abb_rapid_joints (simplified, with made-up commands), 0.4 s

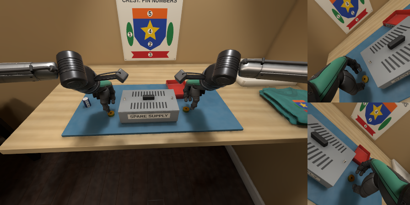R joints 118 57 -111 117 64 -63 64, 527 -168 66, 0 -2 -100, 100 7 0, 33, tips 15 23 124, 24 69 125, 5 72 125, -10 41 59, -22 41 52. L joints 121 51 -114 118 64 -64 74, 522 143 69, 0 -1 -100, -100 0 0, 31, tips 14 -23 124, 24 -70 125, 6 -70 124, -10 -41 59, -22 -41 53. Torso joints 233. Base. Head -3 33. Camera 150 -4 393, 76 -4 -65, -5 -100 1
T_ROB_R: MoveAbsJ [118.1,56.6,-110.8,117.3,64.2,-62.7,64.4], v10, fine, tool0;
T_ROB_R: g_MoveTo 32.6;
T_ROB_R: Set_thumb [15.0,23.0,124.0];
T_ROB_R: Set_index [23.7,69.5,124.5];
T_ROB_R: Set_middle [5.5,71.7,125.0];
T_ROB_R: Set_ring [-9.8,40.9,58.7];
T_ROB_R: Set_little [-21.8,40.7,52.4];
T_ROB_L: MoveAbsJ [121.3,51.2,-113.6,117.7,64.5,-64.4,74.1], v10, fine, tool0;
T_ROB_L: g_MoveTo 31.2;
T_ROB_L: Set_thumb [14.2,-23.4,123.8];
T_ROB_L: Set_index [23.7,-69.6,125.0];
T_ROB_L: Set_middle [6.2,-69.6,124.5];
T_ROB_L: Set_ring [-10.1,-40.9,58.8];
T_ROB_L: Set_little [-21.8,-40.6,52.6];
Set_torso [233.1];
Set_base [0.0,0.0,0.0];
Set_head [-2.9,32.5];

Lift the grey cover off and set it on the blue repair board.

T_ROB_R: MoveAbsJ [123.4,67.4,-106.4,119.1,79.5,-62.2,38.4], v200, fine, tool0;
T_ROB_R: g_MoveTo 35.4;
T_ROB_R: Set_thumb [15.0,21.4,124.0];
T_ROB_R: Set_index [23.7,72.1,125.5];
T_ROB_R: Set_middle [6.3,72.7,124.8];
T_ROB_R: Set_ring [-9.9,40.5,63.1];
T_ROB_R: Set_little [-21.6,38.9,58.6];
T_ROB_L: MoveAbsJ [124.5,40.2,-108.4,112.0,72.4,-69.8,76.2], v200, fine, tool0;
T_ROB_L: g_MoveTo 33.8;
T_ROB_L: Set_thumb [15.0,-22.4,123.8];
T_ROB_L: Set_index [23.7,-71.7,125.1];
T_ROB_L: Set_middle [6.2,-71.6,125.5];
T_ROB_L: Set_ring [-10.1,-40.5,63.1];
T_ROB_L: Set_little [-20.5,-37.8,57.8];
Set_base [-0.1,0.0,0.0];
